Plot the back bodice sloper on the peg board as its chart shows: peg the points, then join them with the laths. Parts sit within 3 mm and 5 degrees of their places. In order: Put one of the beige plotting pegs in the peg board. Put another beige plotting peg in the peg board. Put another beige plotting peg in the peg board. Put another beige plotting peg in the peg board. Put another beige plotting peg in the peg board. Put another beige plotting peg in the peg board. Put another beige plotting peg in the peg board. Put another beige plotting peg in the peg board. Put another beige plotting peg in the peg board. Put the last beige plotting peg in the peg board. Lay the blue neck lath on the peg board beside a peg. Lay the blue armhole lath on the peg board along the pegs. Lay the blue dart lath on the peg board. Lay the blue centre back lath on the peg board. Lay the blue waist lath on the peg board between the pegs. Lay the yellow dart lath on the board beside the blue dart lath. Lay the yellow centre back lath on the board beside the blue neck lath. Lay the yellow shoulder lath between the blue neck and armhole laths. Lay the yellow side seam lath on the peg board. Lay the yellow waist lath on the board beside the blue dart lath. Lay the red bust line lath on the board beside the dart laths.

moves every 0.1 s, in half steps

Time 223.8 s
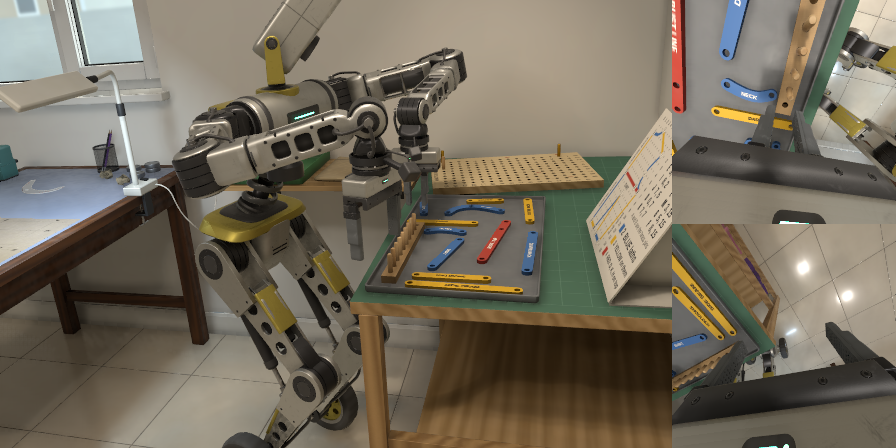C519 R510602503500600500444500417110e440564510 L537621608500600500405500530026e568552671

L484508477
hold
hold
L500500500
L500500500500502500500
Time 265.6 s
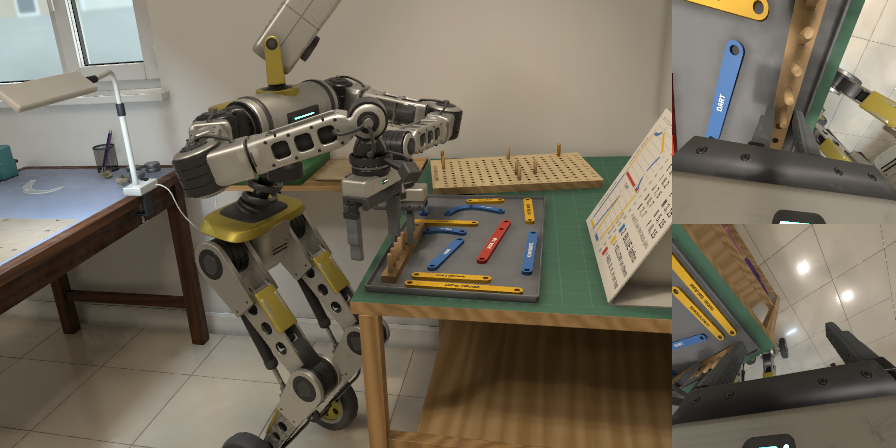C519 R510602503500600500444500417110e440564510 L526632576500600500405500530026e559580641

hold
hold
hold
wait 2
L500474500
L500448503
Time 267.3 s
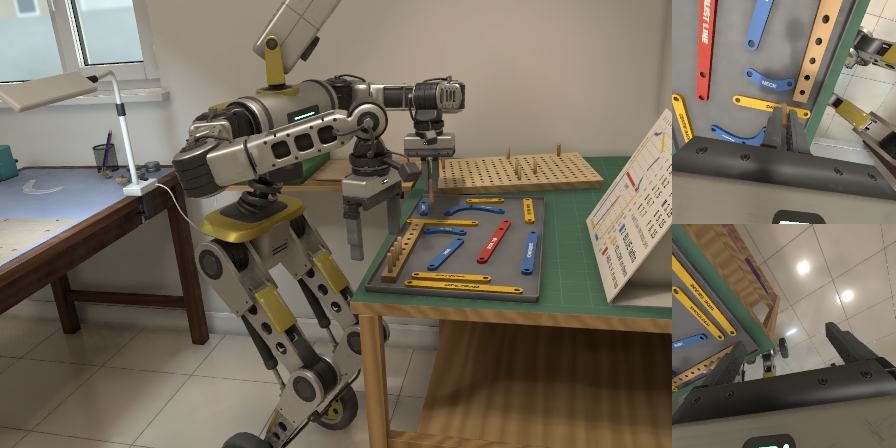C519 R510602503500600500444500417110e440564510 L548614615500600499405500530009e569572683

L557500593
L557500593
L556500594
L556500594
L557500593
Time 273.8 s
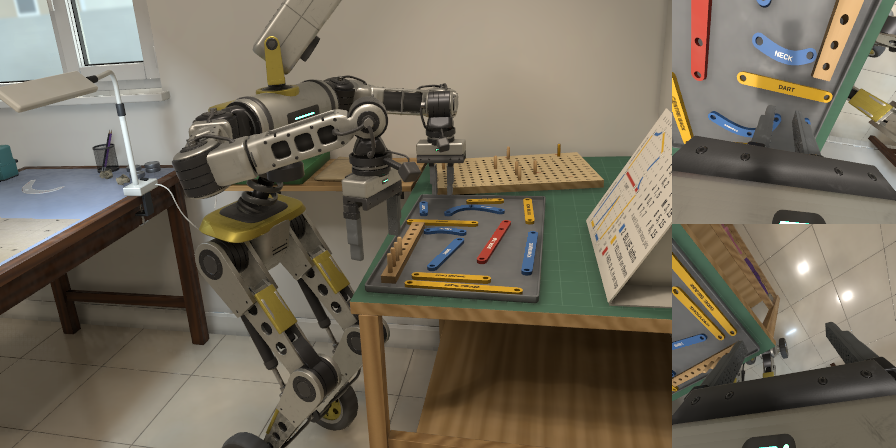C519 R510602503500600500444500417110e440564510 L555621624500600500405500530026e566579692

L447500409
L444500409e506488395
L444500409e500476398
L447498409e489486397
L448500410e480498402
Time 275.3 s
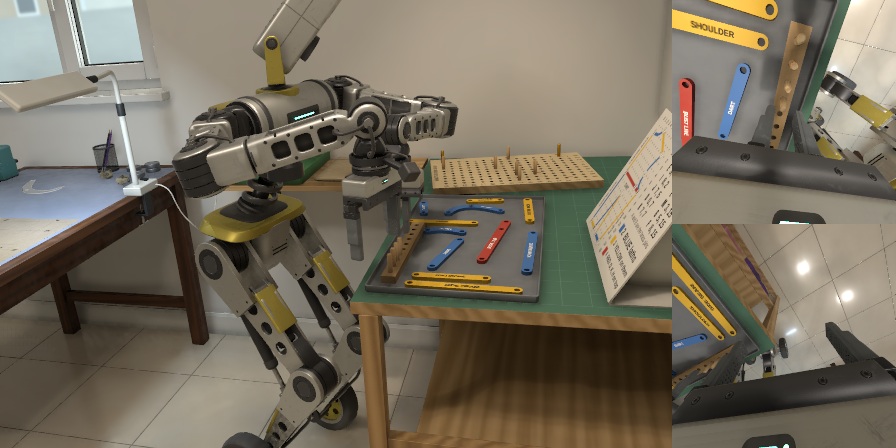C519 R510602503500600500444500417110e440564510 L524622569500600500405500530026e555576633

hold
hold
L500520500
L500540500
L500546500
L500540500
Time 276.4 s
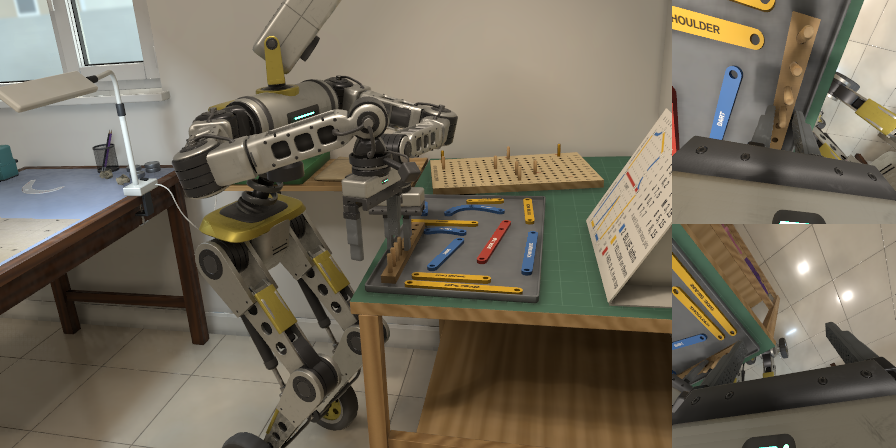C519 R510602503500600500444500417110e440564510 L524632569500600500405500530014e555581634

hold
hold
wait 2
L500476500
L501450502
L507428512
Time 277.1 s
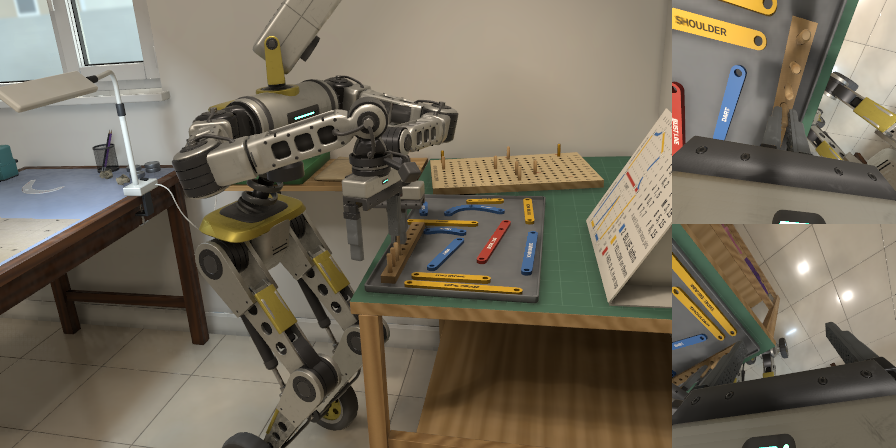C519 R510602503500600500444500417110e440564510 L524626570500600500405500530009e555578634

L516422528e521450519
L532442554e537450550
L544472578
L552490590
L552498592
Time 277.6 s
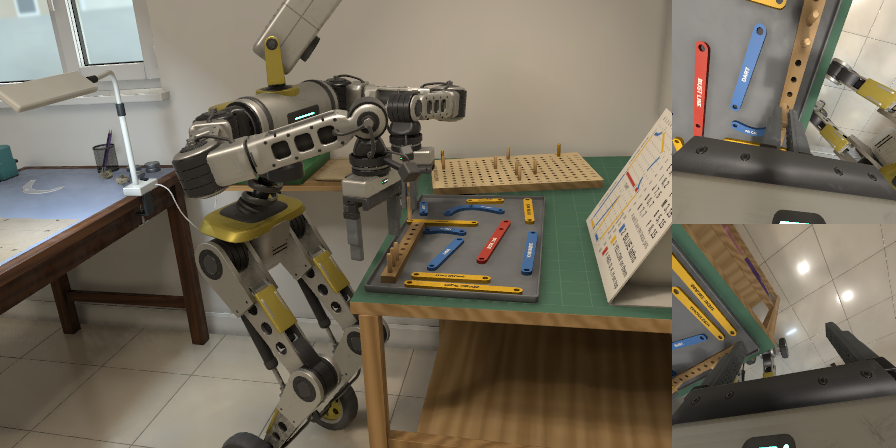C519 R510602503500600500444500417110e440564510 L531614583500600499405500530009e565570650

L552502592
L552502592
L552502592
L552502592
L552500592
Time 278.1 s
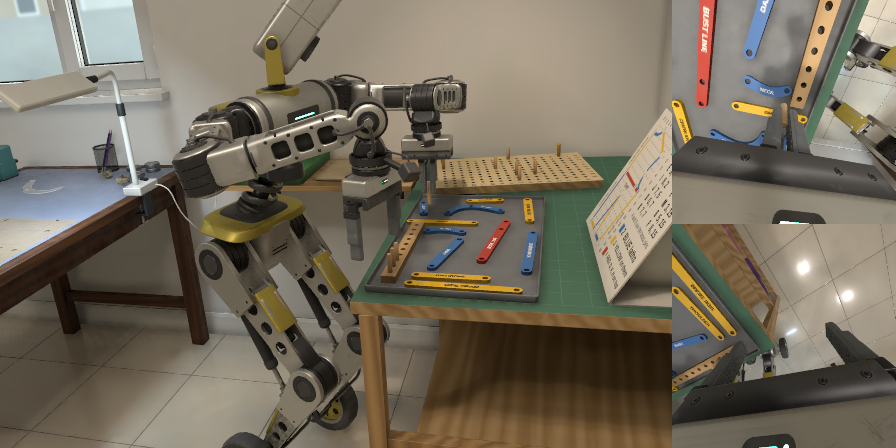C519 R510602503500600500444500417110e440564510 L547614611500600500405500530009e569571679

L550500594
L547500594
L544500593
L541500596
L538500598
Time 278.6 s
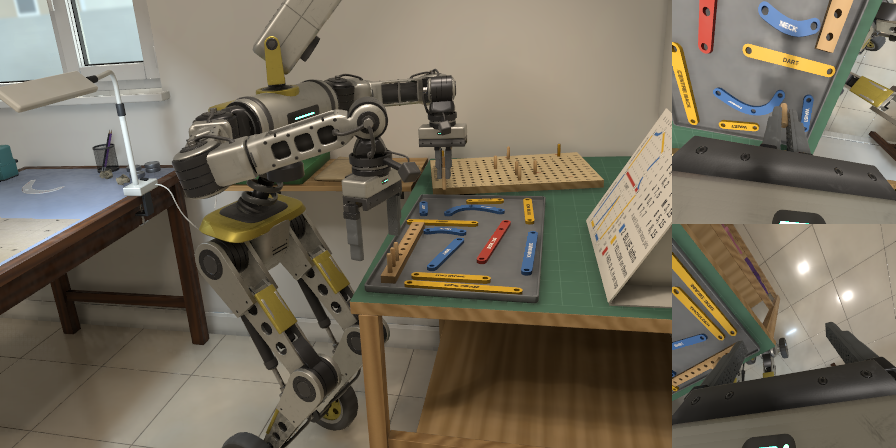C519 R510602503500600500444500417110e440564510 L559614638500600500405500530009e561570709

L532500601
L528500602
L525500602
L521500603
L517500604
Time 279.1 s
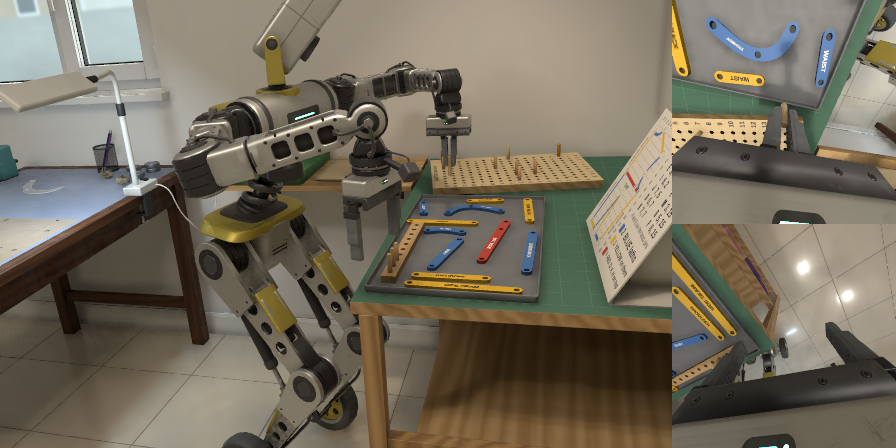C519 R510602503500600500444500417110e440564510 L566614666500600500405500530009e542565734

L512500605
L509500604
L508500603
L507500601e424490530
L506500600
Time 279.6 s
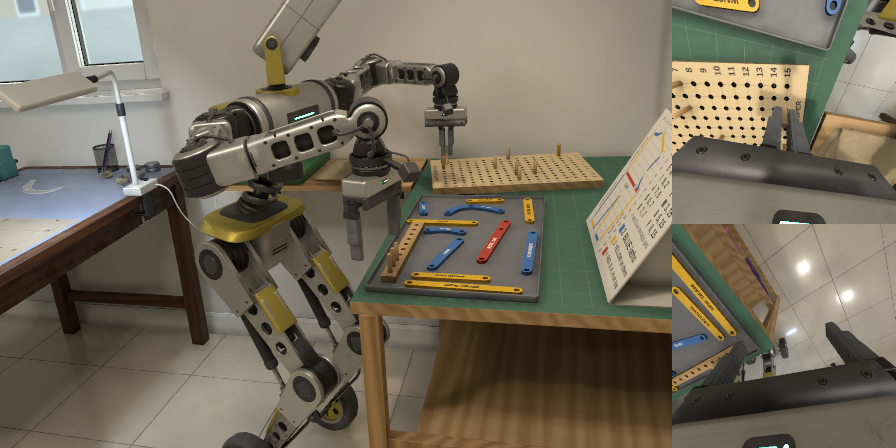C519 R510602503500600500444500417110e440564510 L569614694500600500405500530009e518559746

L503504591
L503510578
L503526553
L502540530
L502538514
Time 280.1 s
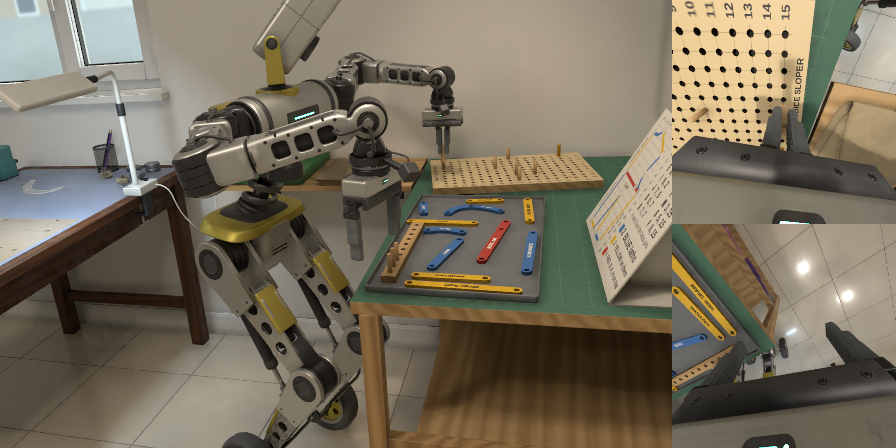C519 R510602503500600500444500417110e440564510 L569619712500600500405500530009e507557748

L501530504
L500516500
hold
L500500500
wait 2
L499510498
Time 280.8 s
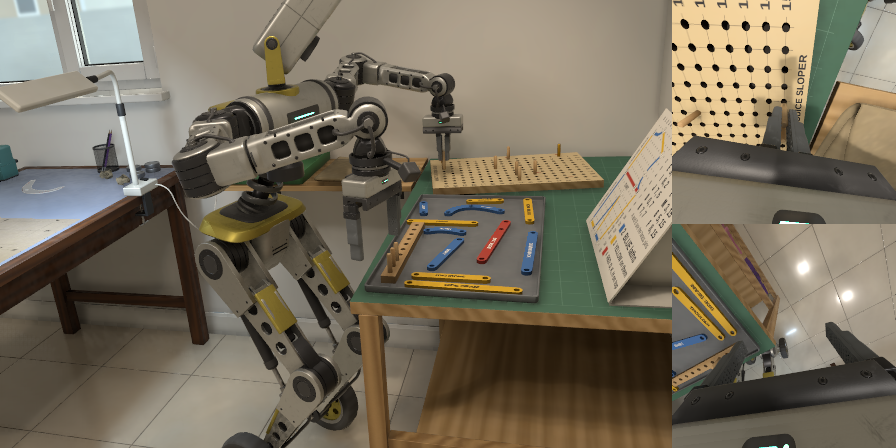C519 R510602503500600500444500417110e440564510 L569623713500600500405500530009e508557748

L499518498
L500520497
L499520498
L500522500
L500524500
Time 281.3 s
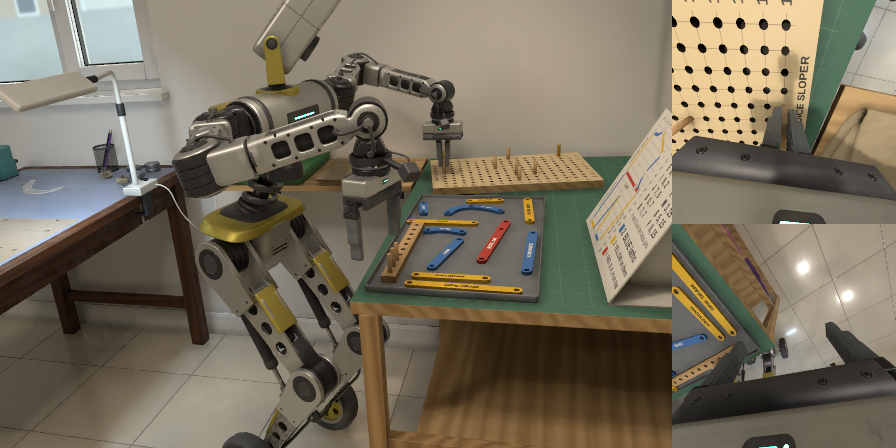C519 R510602503500600500444500417110e440564510 L569629713500600500405500530009e509557748

L500516500
Le498508501
hold
hold
L499500498500500500517
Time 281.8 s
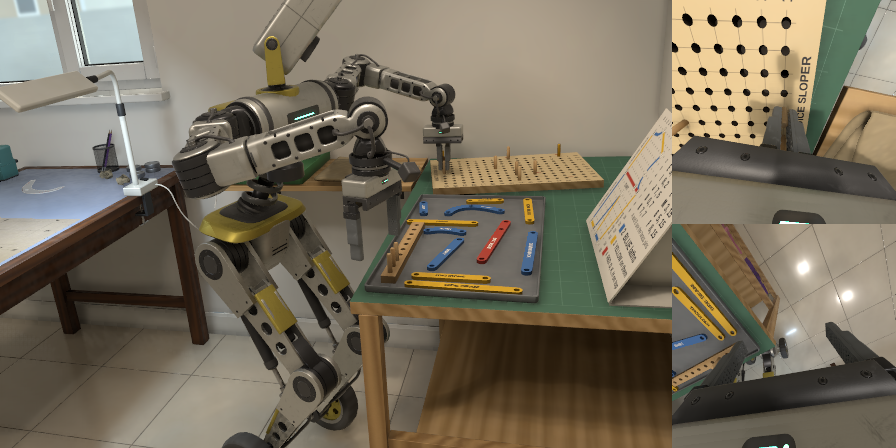C519 R510602503500600500444500417110e440564510 L569631713500600500405500530009e509558748

hold
L500500500
hold
hold
hold
L500476500
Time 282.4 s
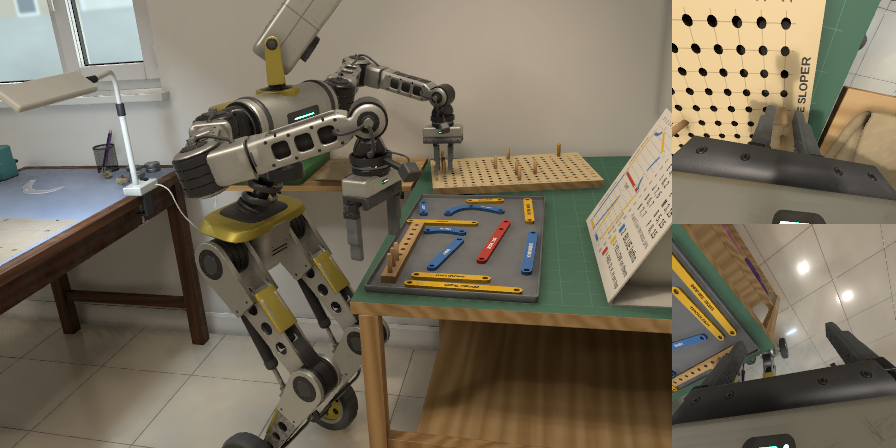C519 R510602503500600500444500417110e440564510 L569631713500600500405500530026e509558748

L500452494
L499452462
L496466427
L496484405
L495496395
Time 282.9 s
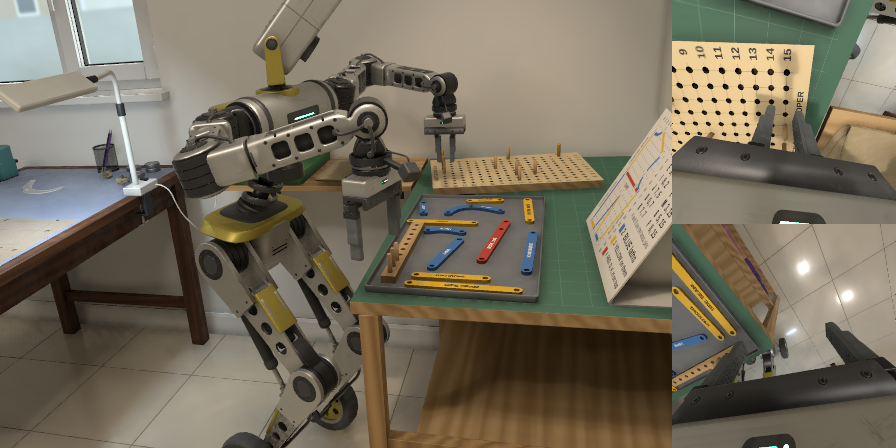C519 R510602503500600500444500417110e440564510 L569621696500600500405500530026e515558747

L494500390
L491500390
L490500391
L490500391
L485500392
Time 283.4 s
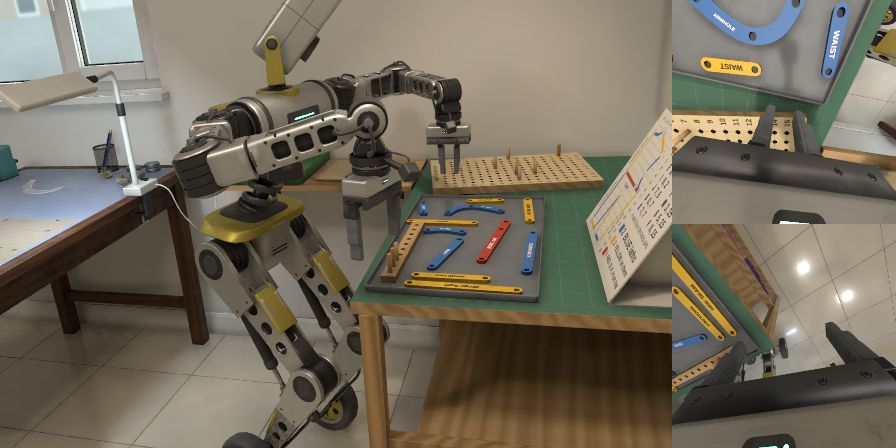C519 R510602503500600500444500417110e440564510 L566621666500600500405500530026e539565735

L482500392e583526425
L478500393e577518417
L472500395
L465500396
L462500396
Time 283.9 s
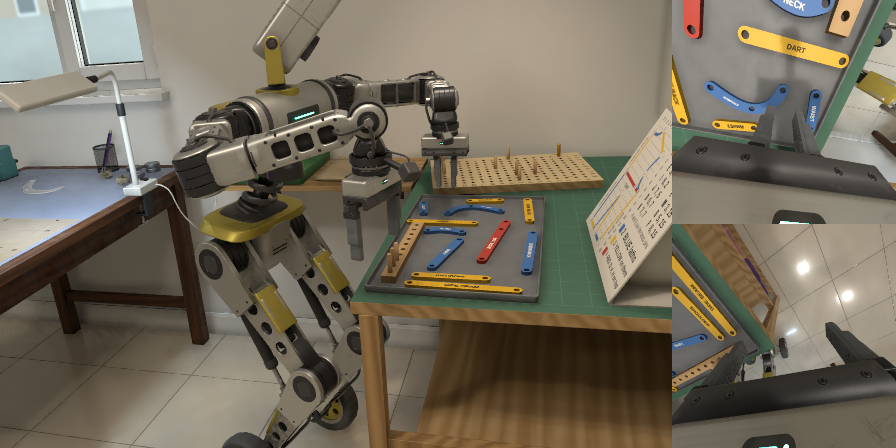C519 R510602503500600500444500417110e440564510 L559621637500600501405500530026e560571711

L459500399
L456500401
L453500401e524508389
L450500403e515502391
L449500405
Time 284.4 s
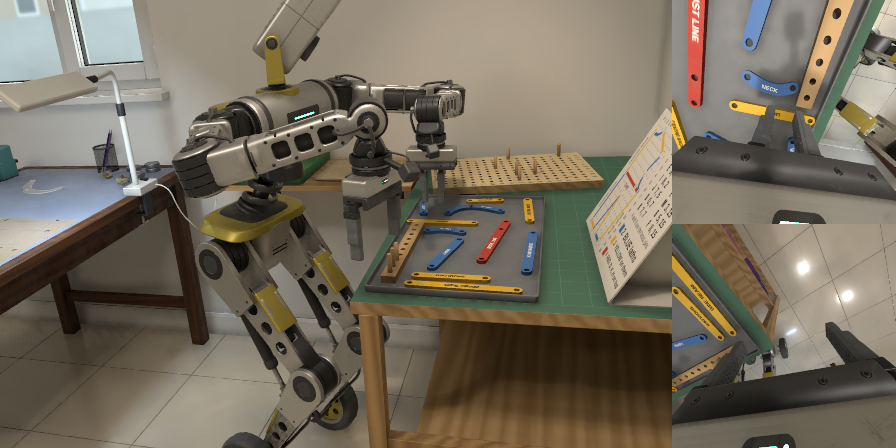C519 R510602503500600500444500417110e440564510 L546621609500600501405500530026e569574680

L449500405
L447500403
L446500404
L447500406
L450500409
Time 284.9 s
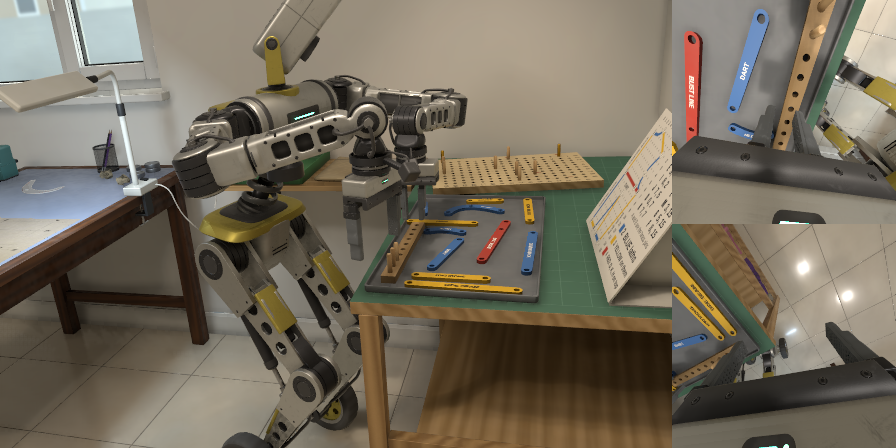C519 R510602503500600500444500417110e440564510 L532621583500600501405500530026e564574650

L455500415
L460500424
L467500436
L472500448
L479504463
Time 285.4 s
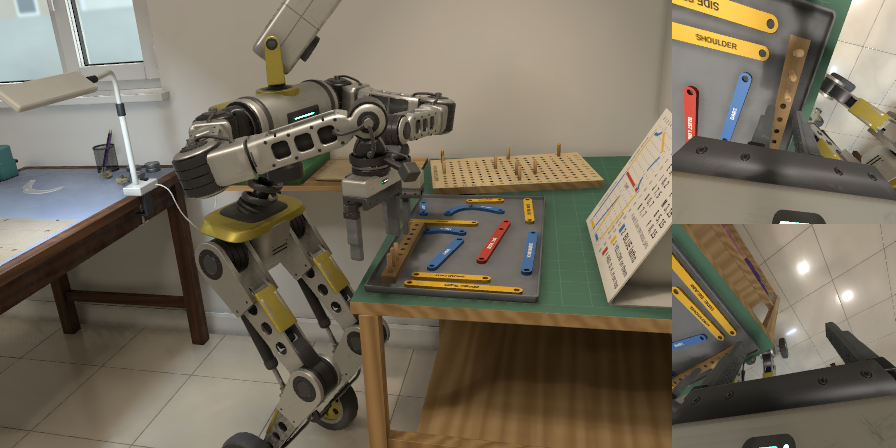C519 R510602503500600500444500417110e440564510 L523621565500600501405500530026e554573630

L487506475
L494504487
hold
hold
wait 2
L500520500
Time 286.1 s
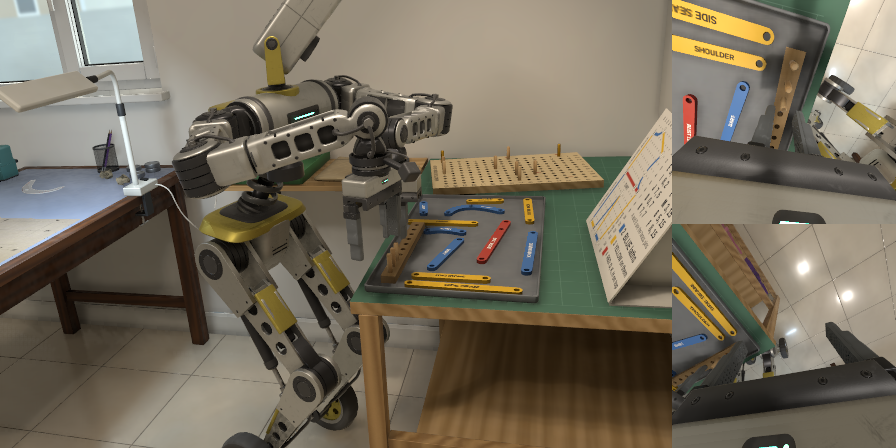C519 R510602503500600500444500417110e440564510 L521622562500600500405500530026e551573627

L500540500
L500546500
L500540500
L500524500
hold
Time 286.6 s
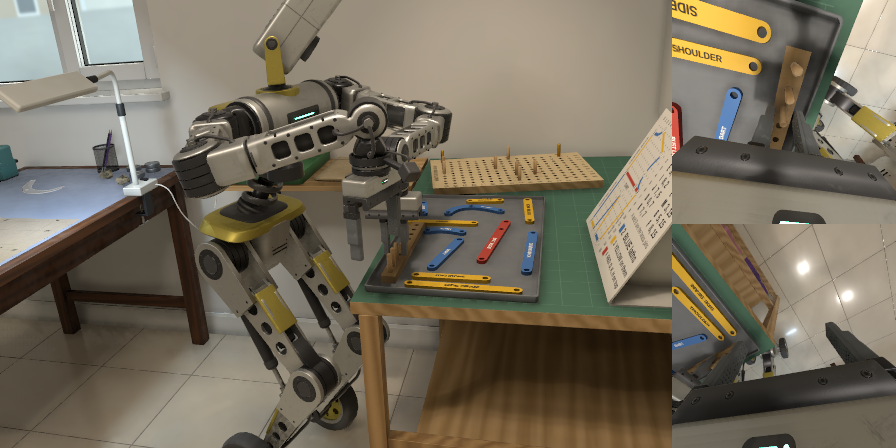C519 R510602503500600500444500417110e440564510 L521632562500600500405500530026e551578628

hold
L500500500500498500474
hold
hold
hold
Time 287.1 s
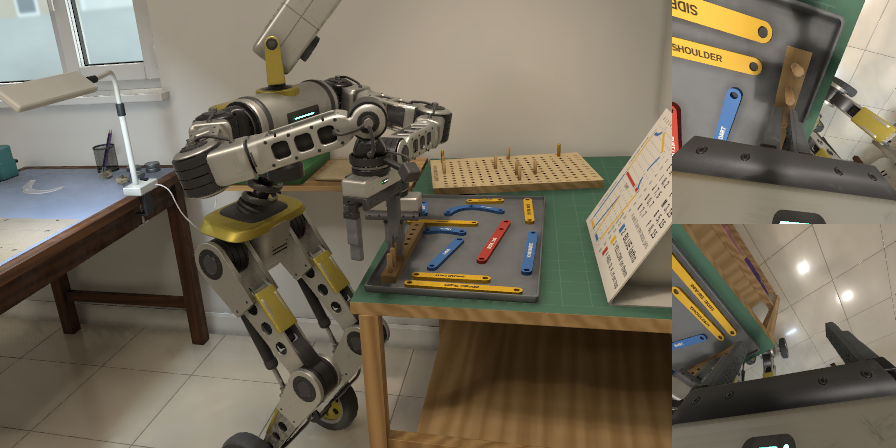C519 R510602503500600500444500417110e440564510 L521632562500600500404500529009e551578628

hold
hold
L498476501
L500450503
L507428512
L516420526
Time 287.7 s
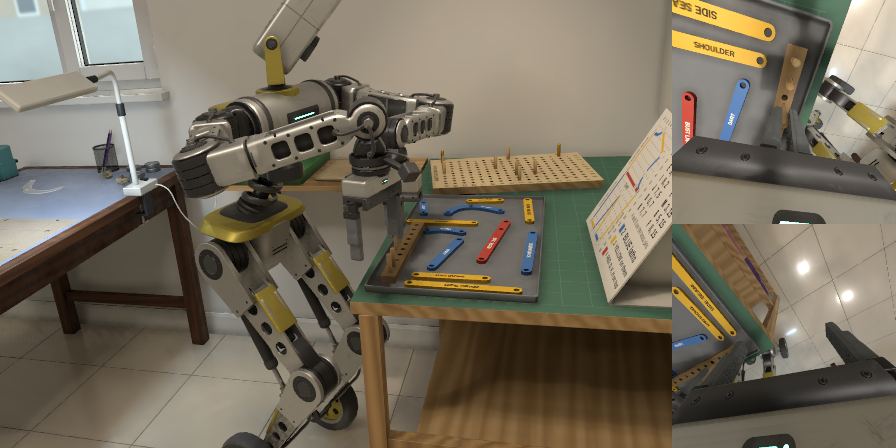C519 R510602503500600500444500417110e440564510 L522620564500600500404500530009e552573629

L534442553
L549474577
L555492590
L556498591
L556502591
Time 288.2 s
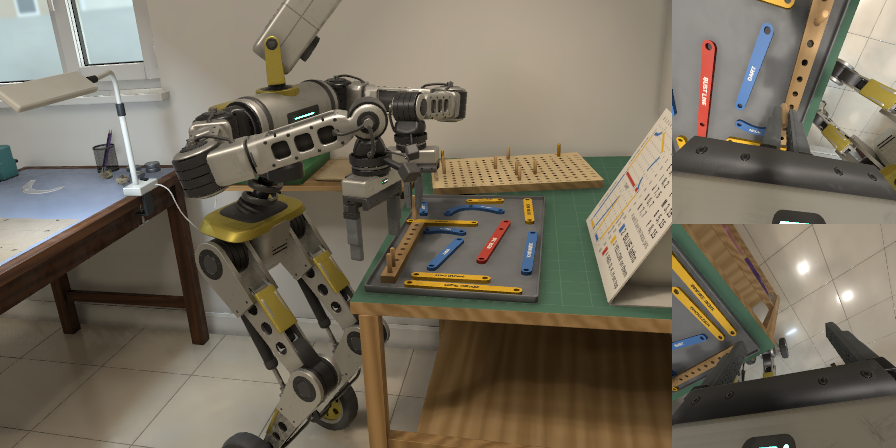C519 R510602503500600500444500417110e440564510 L535614586500600499404500530009e564570648

L554502593
L553502591
L555502590
L553500591
L552500592
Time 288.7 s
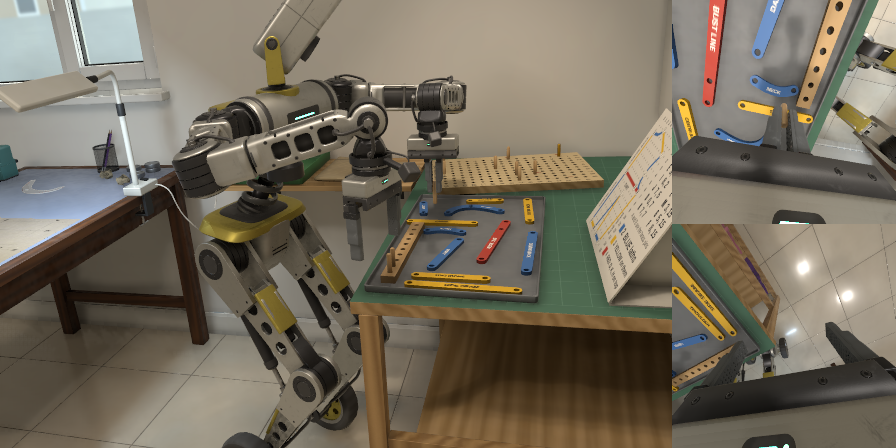C519 R510602503500600500444500417110e440564510 L550614611500600500404500530009e569571677

L550502594
L546500595
L541500596
L538500598
L534500599
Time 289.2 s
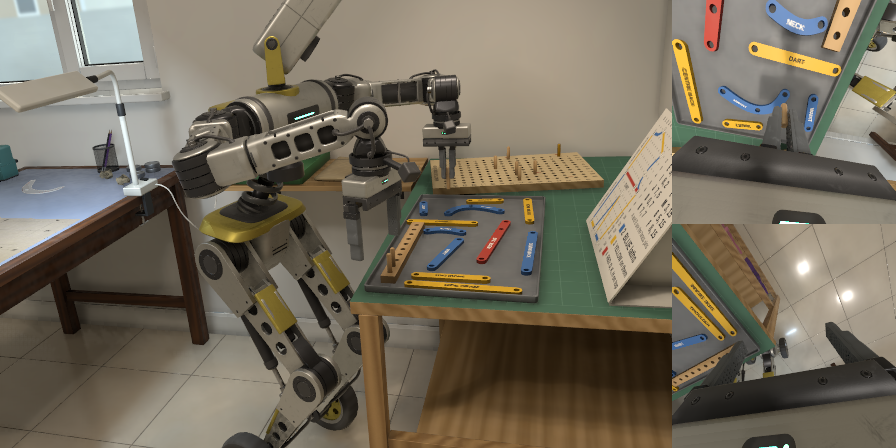C519 R510602503500600500444500417110e440564510 L561614638500600500404500530009e562570707

L530500601
L524500603
L519500604
L515500605
L512500605
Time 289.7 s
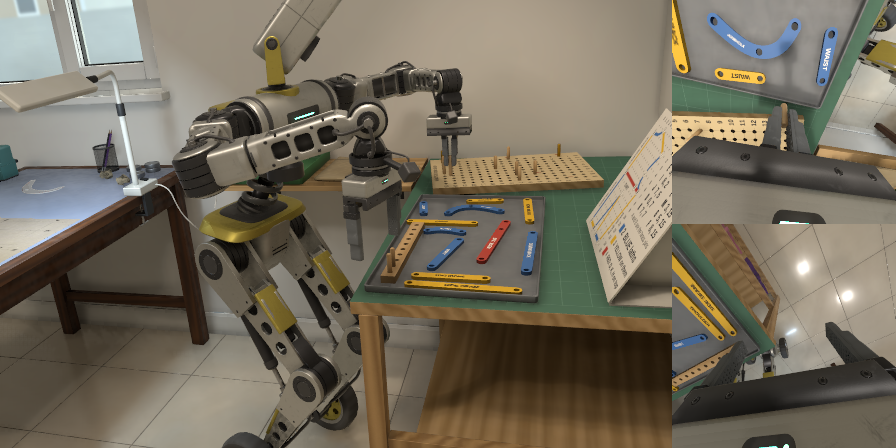C519 R510602503500600500444500417110e440564510 L566614664500600500404500530009e543565732

L508500603
L503500600
L501504591e423482539
L500510578e434492530
L501526554
